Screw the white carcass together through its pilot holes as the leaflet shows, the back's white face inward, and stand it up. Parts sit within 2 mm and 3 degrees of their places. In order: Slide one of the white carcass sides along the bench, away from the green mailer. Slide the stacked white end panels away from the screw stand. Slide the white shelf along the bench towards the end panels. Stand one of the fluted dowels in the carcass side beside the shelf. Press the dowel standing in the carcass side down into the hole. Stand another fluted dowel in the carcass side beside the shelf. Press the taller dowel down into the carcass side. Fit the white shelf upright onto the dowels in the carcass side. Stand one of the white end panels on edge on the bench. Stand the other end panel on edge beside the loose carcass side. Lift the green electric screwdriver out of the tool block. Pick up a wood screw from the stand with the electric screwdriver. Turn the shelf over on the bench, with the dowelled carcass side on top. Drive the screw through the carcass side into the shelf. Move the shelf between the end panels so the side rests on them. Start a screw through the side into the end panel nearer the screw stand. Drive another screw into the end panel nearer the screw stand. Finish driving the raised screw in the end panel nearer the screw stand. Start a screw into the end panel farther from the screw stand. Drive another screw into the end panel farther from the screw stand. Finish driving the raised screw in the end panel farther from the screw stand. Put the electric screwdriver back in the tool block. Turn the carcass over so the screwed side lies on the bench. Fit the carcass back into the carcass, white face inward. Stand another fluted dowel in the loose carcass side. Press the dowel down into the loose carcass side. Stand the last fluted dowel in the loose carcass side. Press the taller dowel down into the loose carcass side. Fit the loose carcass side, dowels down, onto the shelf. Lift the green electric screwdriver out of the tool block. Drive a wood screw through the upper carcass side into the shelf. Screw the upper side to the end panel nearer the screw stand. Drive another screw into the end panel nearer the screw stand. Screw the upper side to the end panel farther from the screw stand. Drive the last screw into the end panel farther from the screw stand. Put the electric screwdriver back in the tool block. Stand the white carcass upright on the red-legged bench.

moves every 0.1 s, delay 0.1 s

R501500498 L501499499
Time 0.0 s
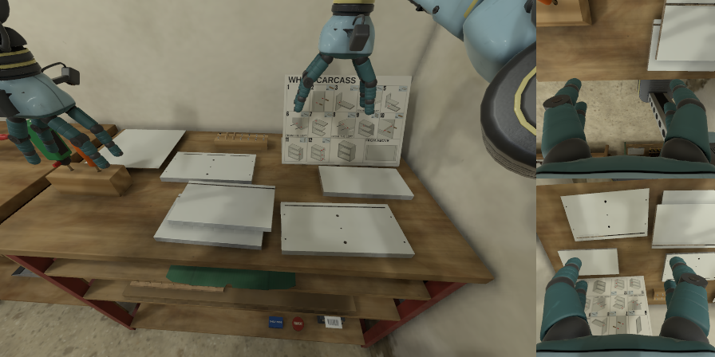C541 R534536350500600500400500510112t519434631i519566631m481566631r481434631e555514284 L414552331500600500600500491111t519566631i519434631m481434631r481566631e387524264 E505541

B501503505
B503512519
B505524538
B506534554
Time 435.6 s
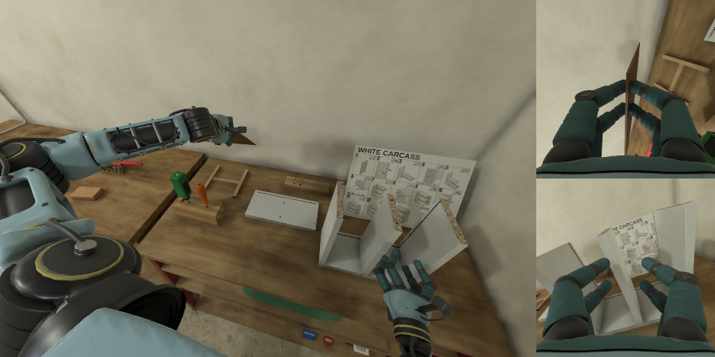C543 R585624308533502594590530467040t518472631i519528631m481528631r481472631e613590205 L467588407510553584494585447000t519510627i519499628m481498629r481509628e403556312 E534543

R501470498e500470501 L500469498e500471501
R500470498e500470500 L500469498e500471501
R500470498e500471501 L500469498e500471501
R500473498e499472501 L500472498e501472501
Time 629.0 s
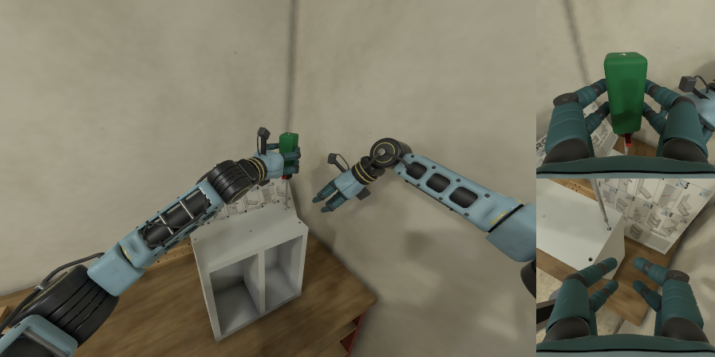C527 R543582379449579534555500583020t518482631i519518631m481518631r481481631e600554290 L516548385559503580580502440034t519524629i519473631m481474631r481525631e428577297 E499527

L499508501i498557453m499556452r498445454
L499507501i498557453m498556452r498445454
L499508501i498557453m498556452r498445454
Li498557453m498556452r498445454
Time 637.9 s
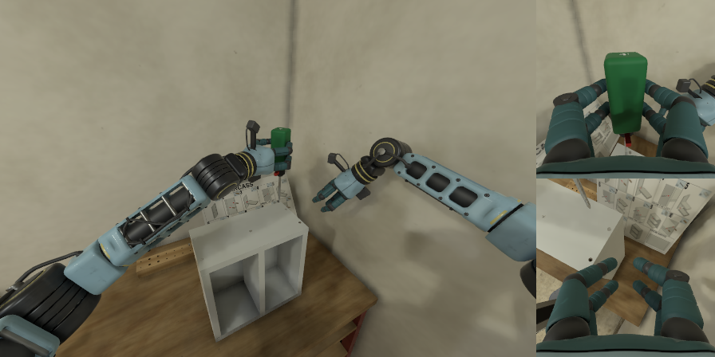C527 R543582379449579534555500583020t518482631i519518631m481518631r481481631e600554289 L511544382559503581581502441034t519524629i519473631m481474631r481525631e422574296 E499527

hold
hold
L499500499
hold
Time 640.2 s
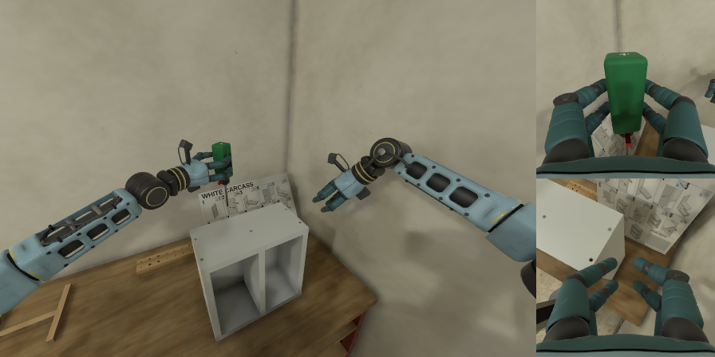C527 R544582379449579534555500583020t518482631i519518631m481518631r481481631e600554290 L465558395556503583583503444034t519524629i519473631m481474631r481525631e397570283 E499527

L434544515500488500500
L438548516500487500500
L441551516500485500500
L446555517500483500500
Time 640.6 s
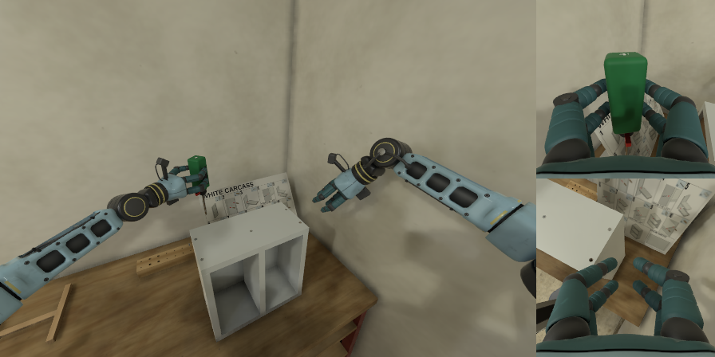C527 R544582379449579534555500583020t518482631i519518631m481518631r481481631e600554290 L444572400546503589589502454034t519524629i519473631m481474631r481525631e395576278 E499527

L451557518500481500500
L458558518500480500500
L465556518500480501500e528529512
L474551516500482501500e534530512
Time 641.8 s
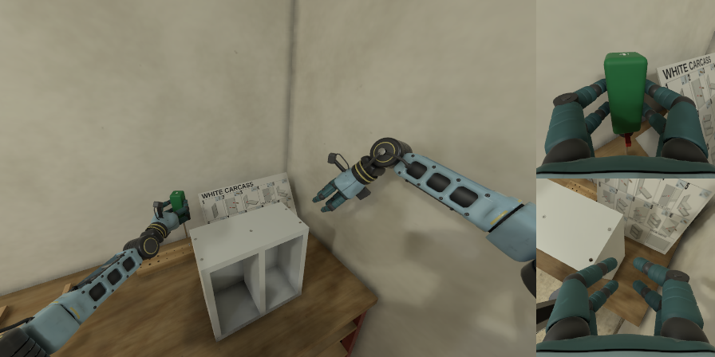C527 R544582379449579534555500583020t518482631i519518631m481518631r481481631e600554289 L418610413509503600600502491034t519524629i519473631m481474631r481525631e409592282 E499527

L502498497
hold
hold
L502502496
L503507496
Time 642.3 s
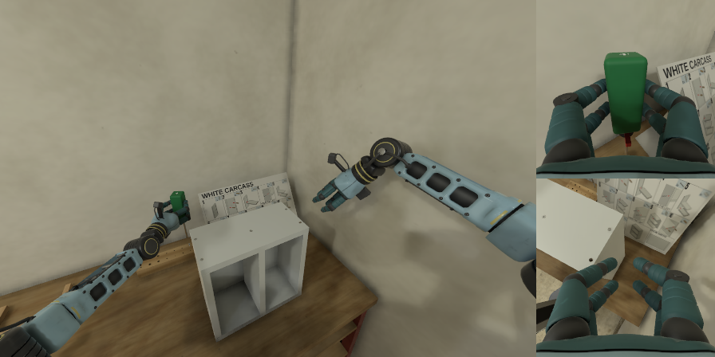C527 R544582379449579534555500583020t518482631i519518631m481518631r481481631e600554290 L418610413509503600600502491034t519524629i519473631m481474631r481525631e409592282 E499527

L504512496
L503513496
L503513497
L502510497
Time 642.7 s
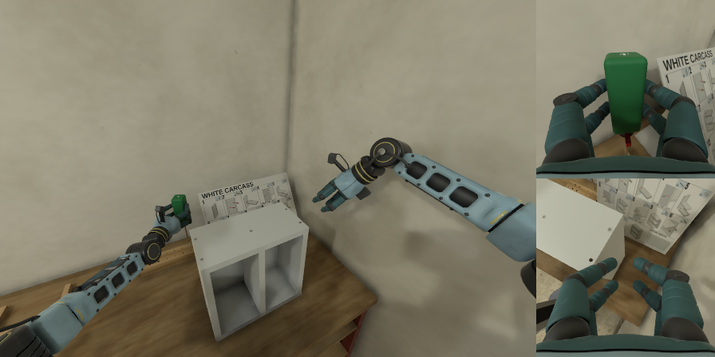C527 R544582379449579534555500583020t518482631i519518631m481518631r481481631e600554290 L419614412509503600600502491034t519524629i519473631m481474631r481525631e409592283 E499527

L501507497
L500504496
L500502496
L501500495
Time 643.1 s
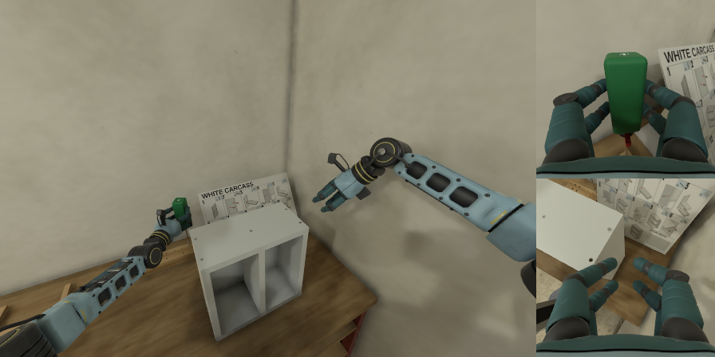C527 R544582379449579534555500583020t518482631i519518631m481518631r481481631e600554289 L419617412509503600600502491034t519524629i519473631m481474631r481525631e411592284 E499527

hold
L503499496
L503500497
L503500498
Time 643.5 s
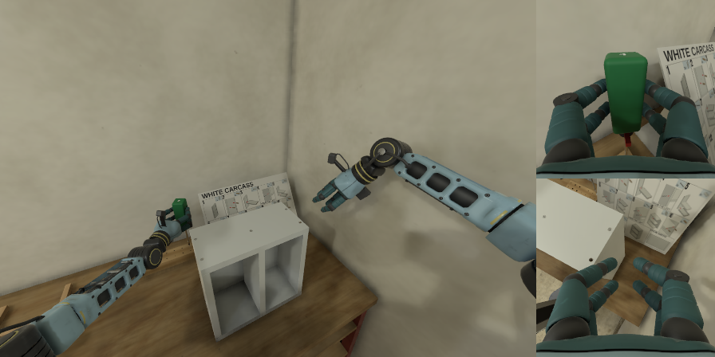C527 R544582379449579534555500583020t518482631i519518631m481518631r481481631e600554290 L419618412509503600600503491034t519524629i519473631m481474631r481525631e410593283 E499527

L502499499
L501499499
hold
L500500498
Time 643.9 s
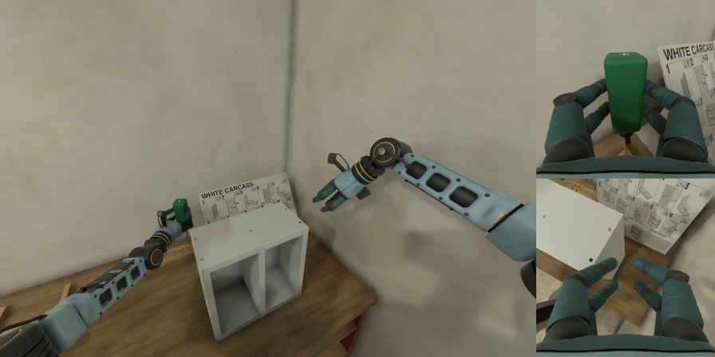C527 R544582379449579534555500583020t518482631i519518631m481518631r481481631e600554290 L419618412509503600600503491034t519524629i519473631m481474631r481525631e411593284 E499527

hold
L500501497
L501501497
hold
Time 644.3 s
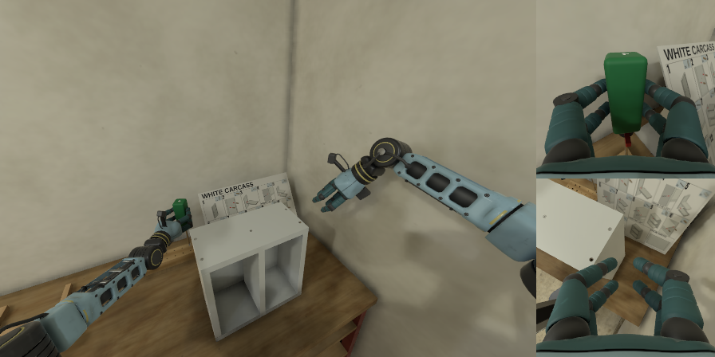C527 R544582379449579534555500583020t518482631i519518631m481518631r481481631e600554290 L419618412509503600600503491034t519524629i519473631m481474631r481525631e411592285 E499527

L501497498
L501493498
L500486498
L500479497
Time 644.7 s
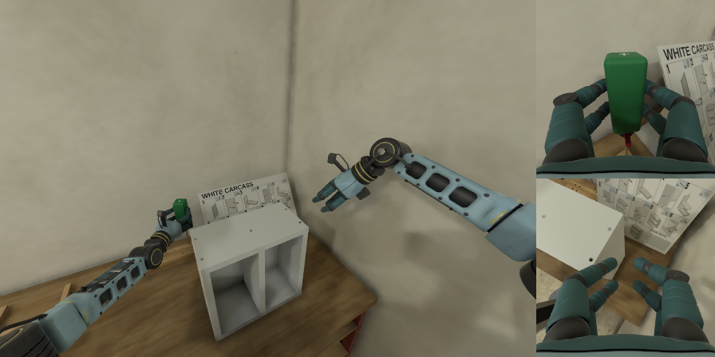C527 R544582379449579534555500583020t518482631i519518631m481518631r481481631e600554290 L419618412509503600600503491034t519524629i519473631m481474631r481525631e411592284 E499527

L501473496
L501470496
L501470496e498504496
L502471497e494496499
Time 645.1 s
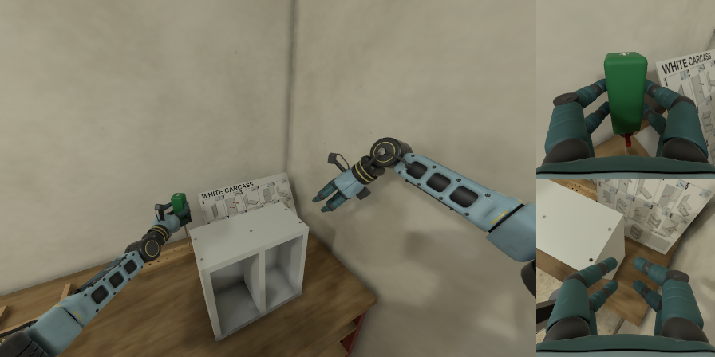C527 R544582379449579534555500583020t518482631i519518631m481518631r481481631e600554290 L419611412509503600600502491034t519524629i519473631m481474631r481525631e409594282 E499527

L502476497
L502480497
hold
L501492497
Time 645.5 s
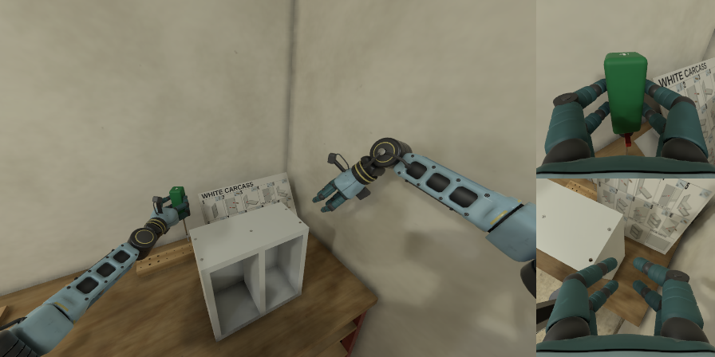C527 R544582379449579534555500583020t518482631i519518631m481518631r481481631e600554289 L419604412509503600600502491034t519524629i519473631m481474631r481525631e406592281 E499527

hold
hold
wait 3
L503487494502505499500
L502477490504509499500
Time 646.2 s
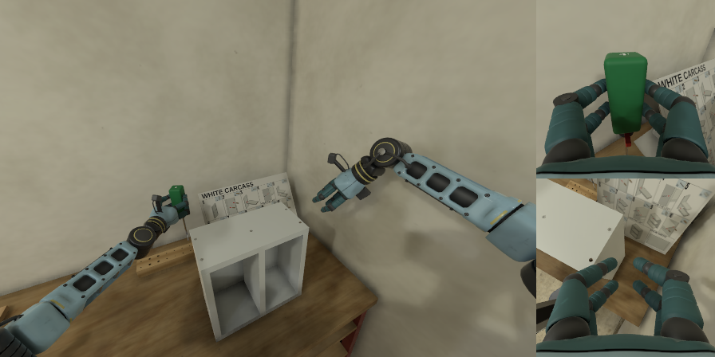C527 R544582379449579534555500583020t518482631i519518631m481518631r481481631e600554289 L419604412509503600600502491034t519524629i519473631m481474631r481525631e405590281 E499527

L500464484507514497500
L498454477510518497500
L502442471513523496500
L510432467515526496500
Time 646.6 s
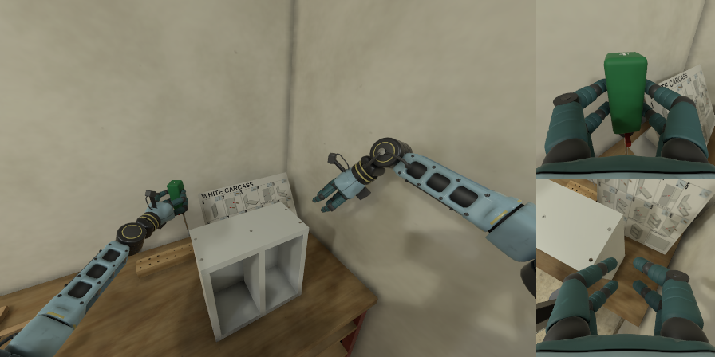C527 R544582379449579534555500583020t518482631i519518631m481518631r481481631e600554289 L421595409522498598598501478034t519524629i519473631m481474631r481525631e408598278 E499527

L523427465515528496500
L534427465514527497500
L547430465512524499500
L556435466509521500500
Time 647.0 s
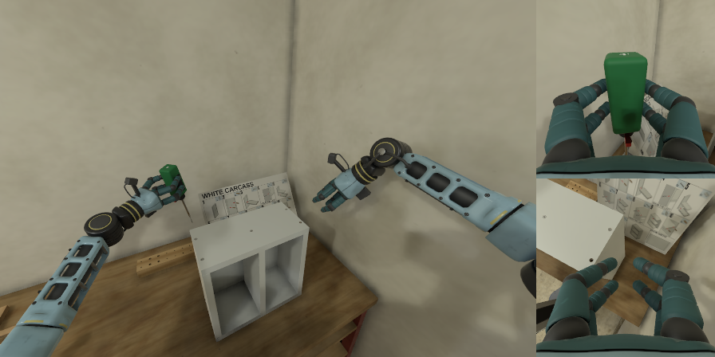C527 R544582379449579534555500583020t518482631i519518631m481518631r481481631e600554290 L426575399547483587588502452034t519524629i519473631m481474631r481525631e408599276 E499527

L565441467506518501500
L571447468504515502500
L575452469502512502500
L579457470500509503500
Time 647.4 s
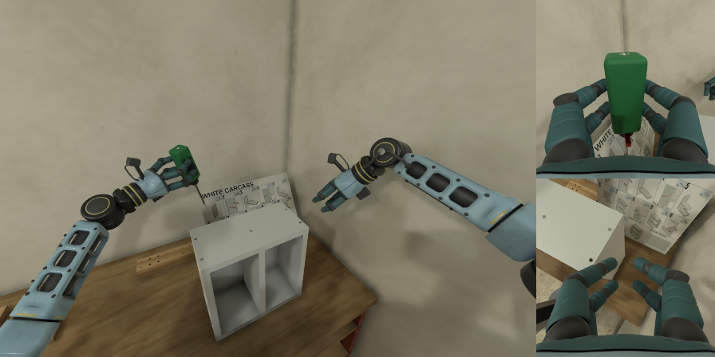C527 R544582379449579534555500583020t518482631i519518631m481518631r481481631e600554290 L444556389563477574577507436034t519524629i519473631m481474631r481525631e406597277 E499527

L582461471498506503500e490471512
L584466471496504504500e490463515
L586470471495502505500e499463520
L587474471493501505500e517475526
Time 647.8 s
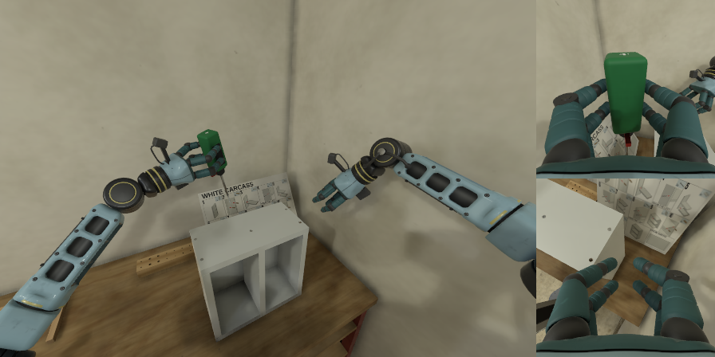C527 R544582379449579534555500583020t518482631i519518631m481518631r481481631e600554290 L468544381569481570572508431034t519524629i519473631m481474631r481525631e403590280 E499527

L588476471492499505500
L587478473491497504500
L583480475491496504500
L576484477491495504500
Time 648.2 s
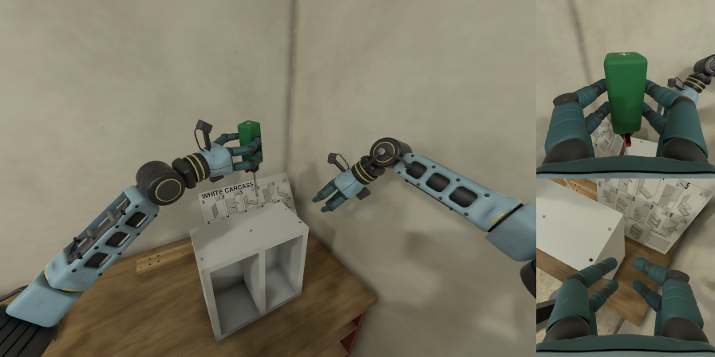C527 R544582379449579534555500583020t518482631i519518631m481518631r481481631e600554290 L495537374570491571571507430034t519524629i519473631m481474631r481525631e411584289 E499527

L564490479492495503500
L550496483494496503500e541491514
L534503487496497502500e525496507
L520507492
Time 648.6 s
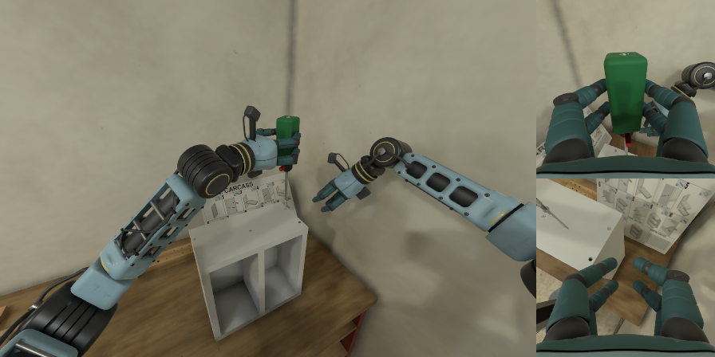C527 R543582379449579534555500583020t518482631i519518631m481518631r481481631e599554290 L515534368566501575575503434034t519524629i519473631m481474631r481525631e428582296 E499527

L509510495
L503509497
hold
L500502498
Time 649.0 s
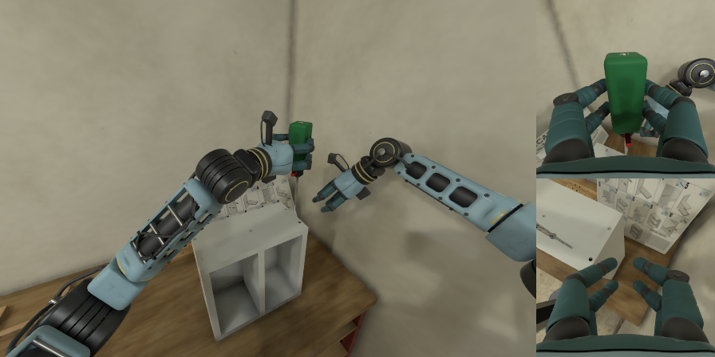C527 R543582379449579534555500583020t518482631i519518631m481518631r481481631e600554290 L521537367565503576576503435034t519524629i519473631m481474631r481525631e432583296 E499527

hold
hold
L499499498
hold
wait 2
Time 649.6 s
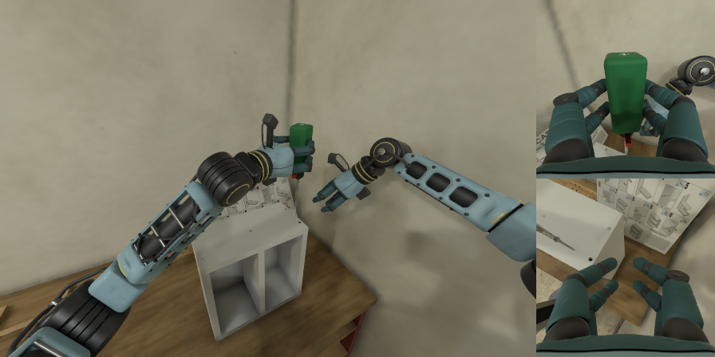C527 R543582379449579534555500583020t518482631i519518631m481518631r481481631e600554290 L521538367565503576576503435034t519524629i519473631m481474631r481525631e432583296 E499527

hold
L498498497
hold
hold
L499498498
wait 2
L501500500
L503503501499500500500
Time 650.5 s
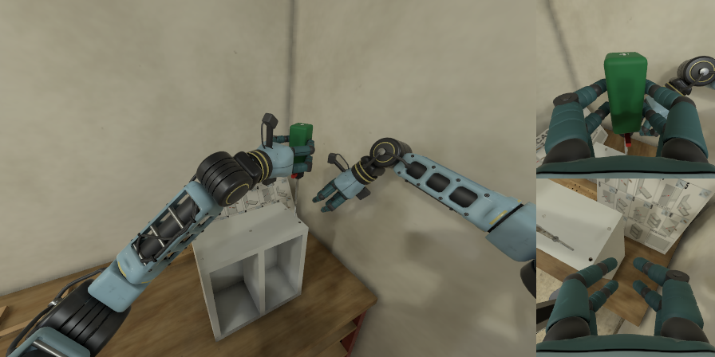C527 R543582379449579534555500583020t518482631i519518631m481518631r481481631e600554290 L521538366565503576576503435034t519524629i519473631m481474631r481525631e432583296 E499527

L506505503
L508507504
L508507504
L508507504
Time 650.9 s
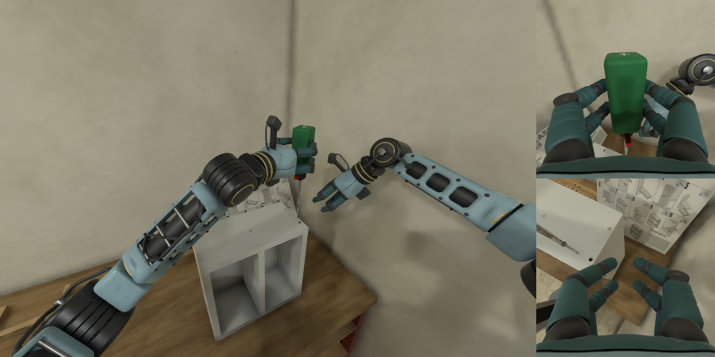C527 R543582379449579534555500583020t518482631i519518631m481518631r481481631e600554290 L523540368565504576576502435034t519524629i519473631m481474631r481525631e433583296 E499527

L505507502
L502509500
L500510499
L499511498
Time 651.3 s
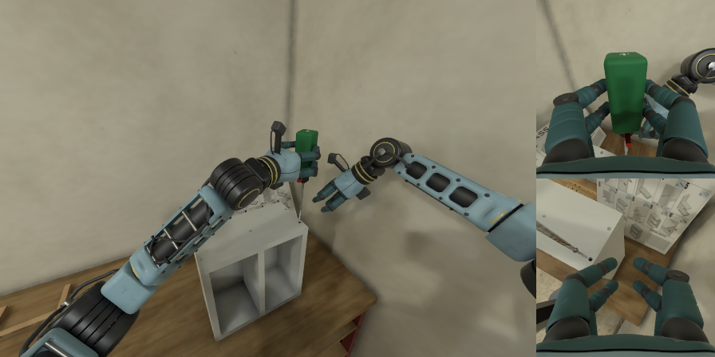C527 R543582379449579534555500583020t518482631i519518631m481518631r481481631e599554290 L525543369565504576576502435034t519524629i519473631m481474631r481525631e435585296 E499527

L498511498
L498511498
L499508498i499557453m499556452r499445454
Li499557453m499556452r499445454
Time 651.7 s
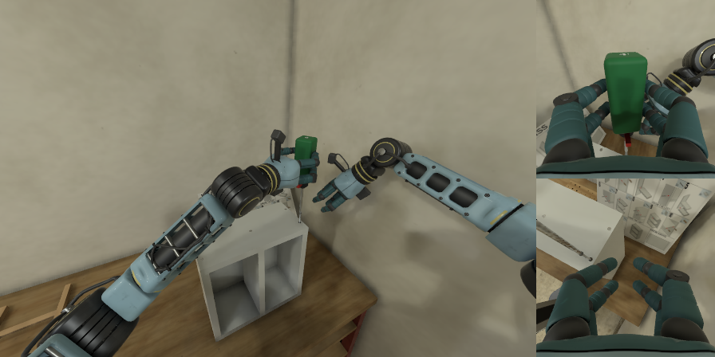C527 R543582379449579534555500583020t518482631i519518631m481518631r481481631e600554290 L525546369565504576576502435034t519524629i519473631m481474631r481525631e434587295 E499527

Li499557453m499556452r499445454
Li499557453m499556452r499445454
Li499557453m499556452r499445454
Li499557453m499556452r499445454
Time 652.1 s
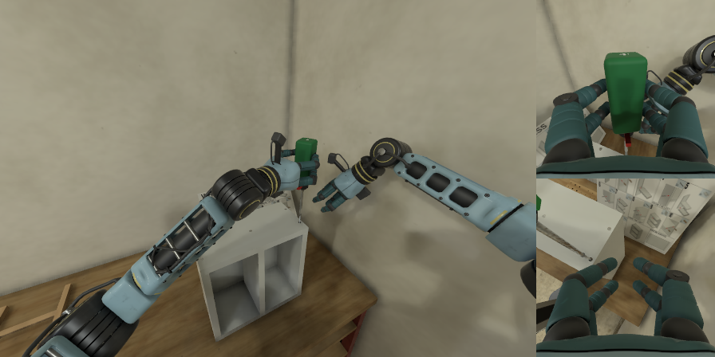C527 R543582379449579534555500583020t518482631i519518631m481518631r481481631e600554290 L525547369565504576576502435034t519524629i519473631m481474631r481525631e434588295 E499527

L498499498i499557453m499556452r499445454
L498503498i499557453m499556452r499445454
L498507498i499557453m499556452r499445454
L499509499i499557453m499556452r499445454
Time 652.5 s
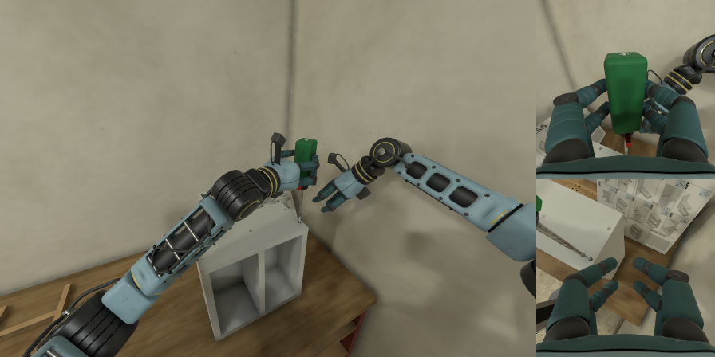C527 R543582379449579534555500583020t518482631i519518631m481518631r481481631e600554290 L525548369565504576576502435034t519524629i519473631m481474631r481525631e434588295 E499527

L499508500i499557453m499556452r499445454
L500508501i499557453m499556452r499445454
L500507502i499557453m499556452r499445454
L499508501i499557453m499556452r499445454
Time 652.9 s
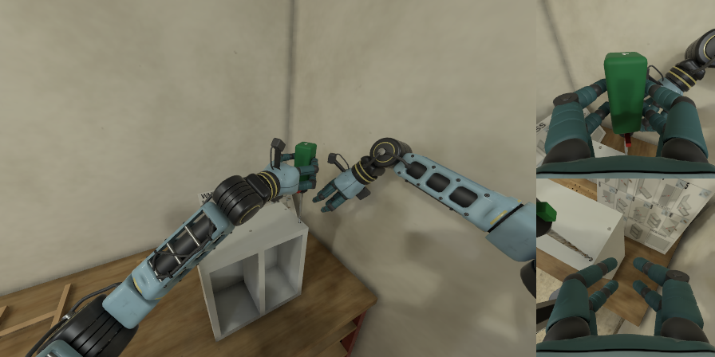C527 R543582379449579534555500583020t518482631i519518631m481518631r481481631e600554290 L525550369565503576576503435034t519524629i519473631m481474631r481525631e434590294 E499527

L499508502499500500500i499557453m499556452r499445454
Li499557453m499556452r499445454
L500508502i499557453m499556452r499445454
L500509502i499557453m499556452r499445454
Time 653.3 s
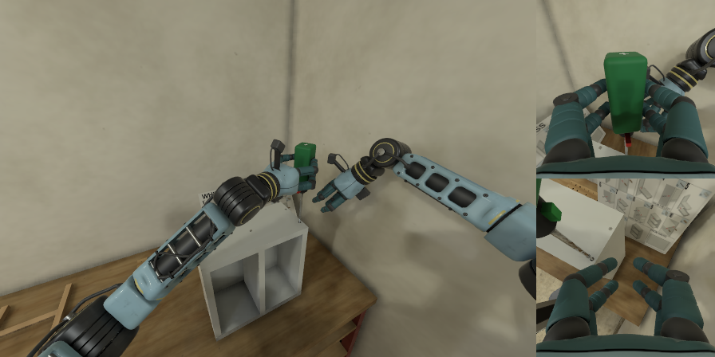C527 R543582379449579534555500583020t518482631i519518631m481518631r481481631e599554291 L525550371565502576576502435034t519524629i519473631m481474631r481525631e435590295 E499527

Li499557453m499556452r499445454
Li499557453m499556452r499445454
L500509501
hold
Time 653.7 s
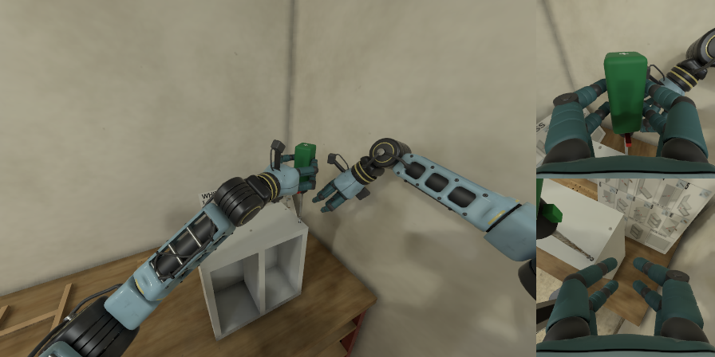C527 R544582379449579534555500583020t518482631i519518631m481518631r481481631e599554291 L525551371565502576576502435034t519524629i519473631m481474631r481525631e435591295 E499527

hold
hold
hold
hold
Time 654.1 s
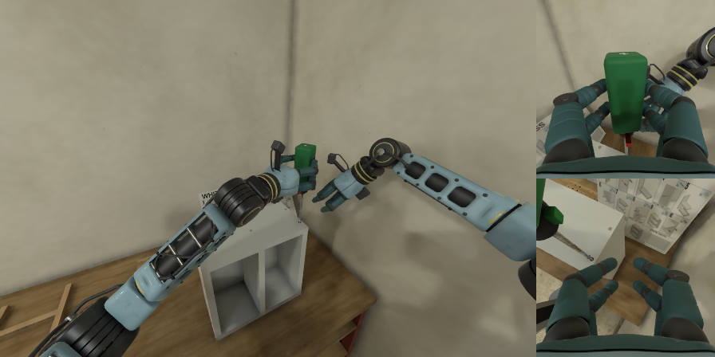C527 R543582379449579534555500583020t518482631i519518631m481518631r481481631e599554291 L525551371565503576576502435034t519524629i519473631m481474631r481525631e435591295 E499527

hold
L499508501e496500499
L499509501e496500499
L499509501
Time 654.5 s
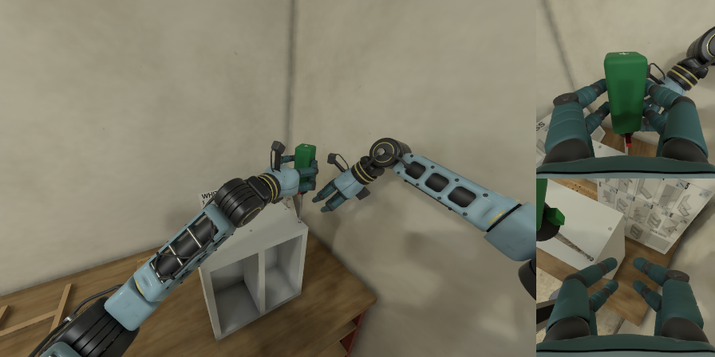C527 R543582379449579534555500583020t518482631i519518631m481518631r481481631e599554291 L525551371565503576576502435034t519524629i519473631m481474631r481525631e435591294 E499527

L500510501
hold
hold
L500510502
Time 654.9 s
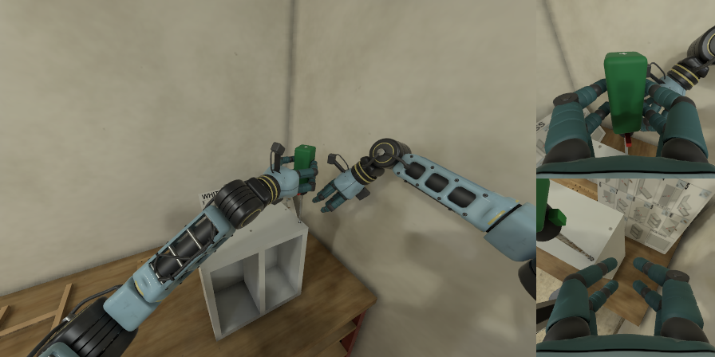C527 R544582380449579534555500583020t518482631i519518631m481518631r481481631e599554291 L525552371565502576576502435034t519524629i519473631m481474631r481525631e434591295 E499527

hold
L500510501
L500510501
L500510501
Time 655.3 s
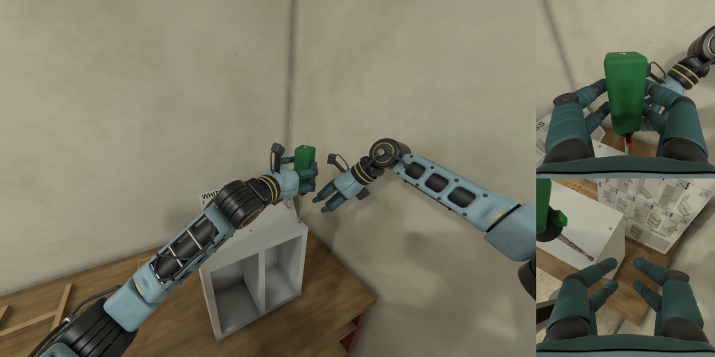C527 R544582380449579534555500583020t518482631i519518631m481518631r481481631e599554291 L525552371565502576576502435034t519524629i519473631m481474631r481525631e434591295 E499527

L500510502
L500510502
L500510502
hold
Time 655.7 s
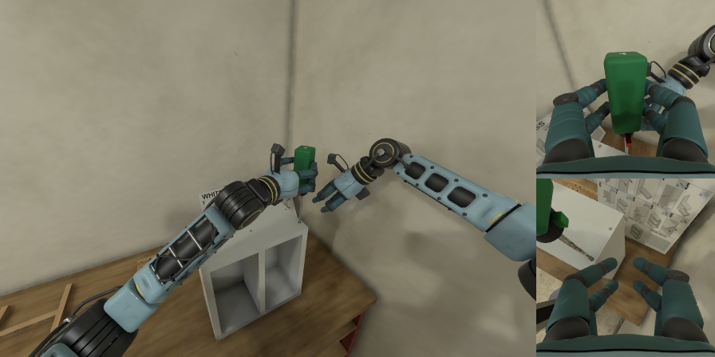C527 R544582380449579534555500583020t518482631i519518631m481518631r481481631e599554291 L525552371565502576576502435034t519524629i519473631m481474631r481525631e434591294 E499527

L500511501
hold
hold
L500511502
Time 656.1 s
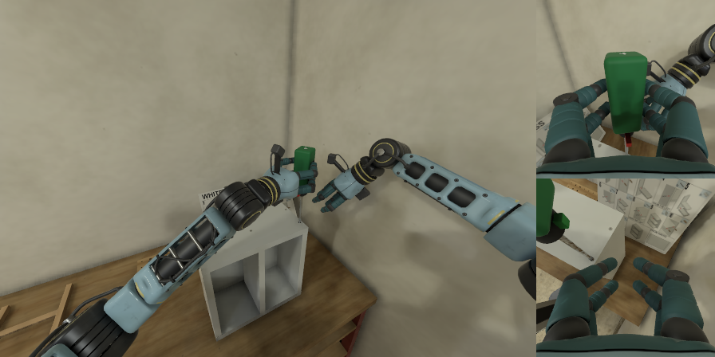C527 R544582380449579534555500583020t518482631i519518631m481518631r481481631e599554291 L525553371565502576576502435034t519524629i519473631m481474631r481525631e434592294 E499527

hold
L500511502
hold
L500511502
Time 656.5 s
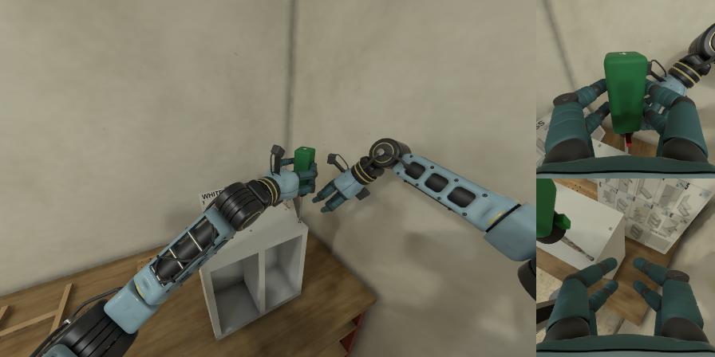C527 R544582380449579534555500583020t518482631i519518631m481518631r481481631e599554291 L525553371565502576576502435034t519524629i519473631m481474631r481525631e434592294 E499527

hold
L501511502
L501512502
hold
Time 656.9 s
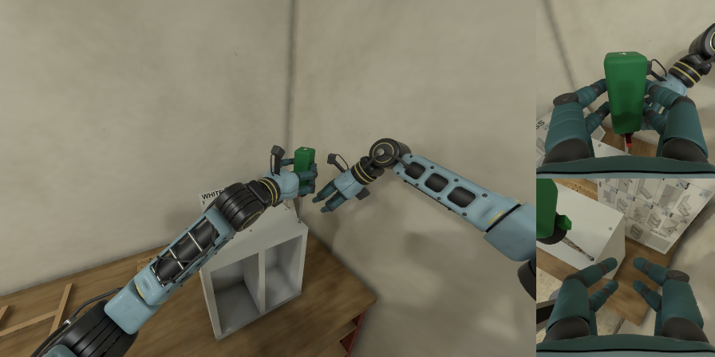C527 R544582380449579534555500583020t518482631i519518631m481518631r481481631e599554291 L525553371564502576576502436035t519524629i519473631m481474631r481525631e434592294 E499527

hold
L500512502
L500512502
L500512502
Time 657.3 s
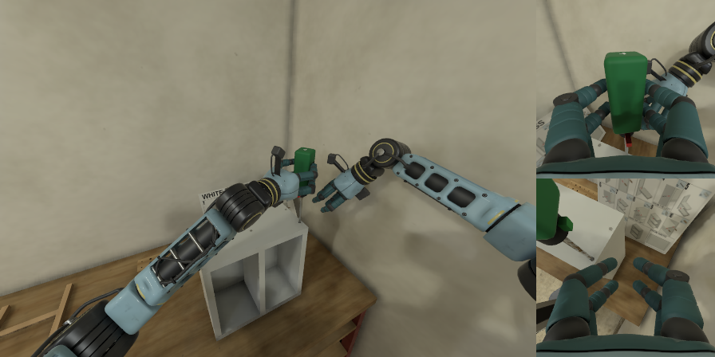C527 R544582380449579534555500583020t518482631i519518631m481518631r481481631e599554292 L525554371564502576576502436035t519524629i519473631m481474631r481525631e435592294 E499527

L500512502
L500512502
L500512502
L500512502
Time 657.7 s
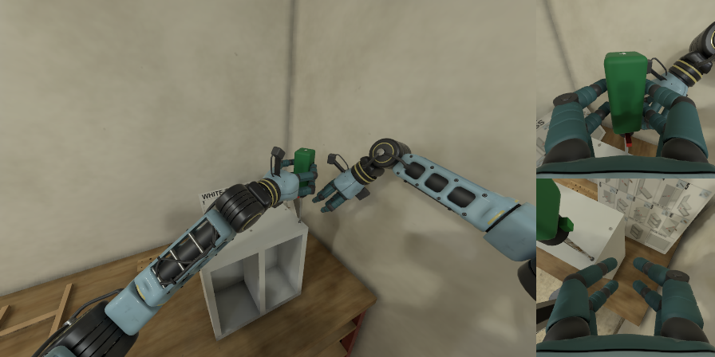C527 R544582380449579534555500583020t518482631i519518631m481518631r481481631e599554292 L525554371564502577576502436035t519524629i519473631m481474631r481525631e435592294 E499527

L501513502
hold
hold
L500513502
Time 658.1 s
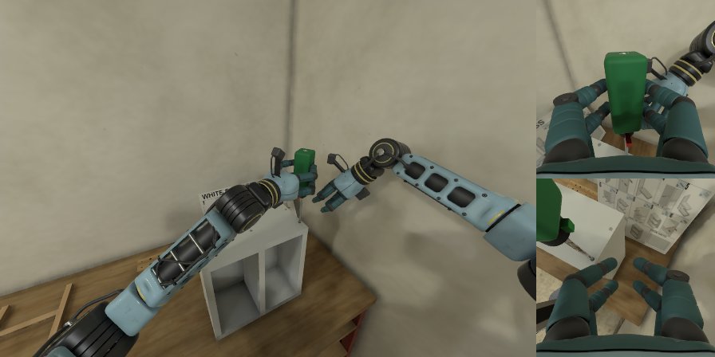C526 R544582380449579534555500583020t518482631i519518631m481518631r481481631e599554292 L525554371564502577577502436035t519524629i519473631m481474631r481525631e435593294 E499527

hold
L500513503
L501513503
L501513503
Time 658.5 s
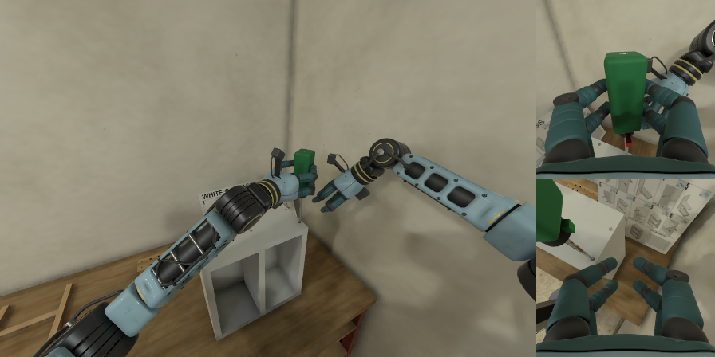C526 R544582380449579534555500583020t518482631i519518631m481518631r481481631e599554292 L525555371564502577577502436035t519524629i519473631m481474631r481525631e435593294 E499527

L501513502
L500514502
hold
hold
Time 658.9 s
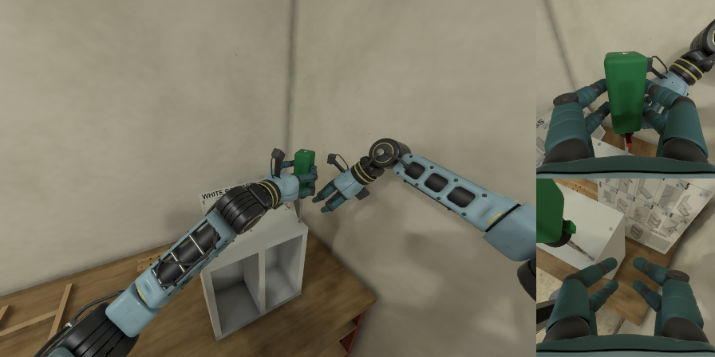C526 R544582380449579534555500583020t518482631i519518631m481518631r481481631e599554292 L525555371564502577577502436035t519524630i519473631m481474631r481525631e435593294 E499527

L501514503
hold
hold
hold
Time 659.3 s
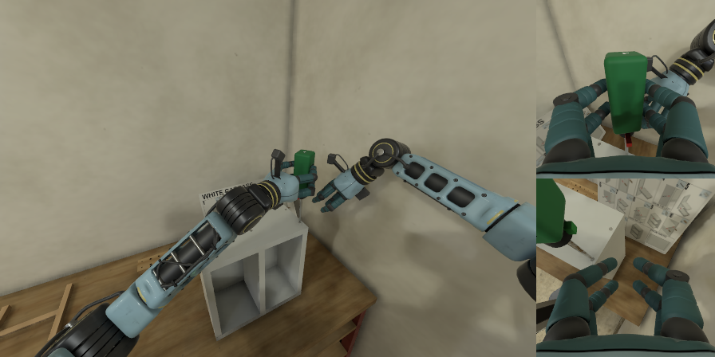C526 R544582380449579534555500583020t518482631i519518631m481518631r481481631e599554292 L525555371564502577577502436035t519524630i519473631m481474631r481525631e435593294 E499527

hold
hold
hold
hold
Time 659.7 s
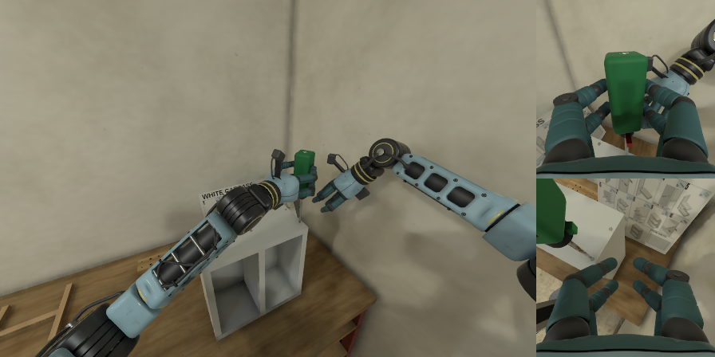C526 R544582380449579534555500583020t518482631i519518631m481518631r481481631e599554292 L525555371564502577577502436035t519524630i519473631m481474631r481525631e435593294 E499527

hold
L500508500
L499502499
L498494497
L496486495
L492478491e490487505
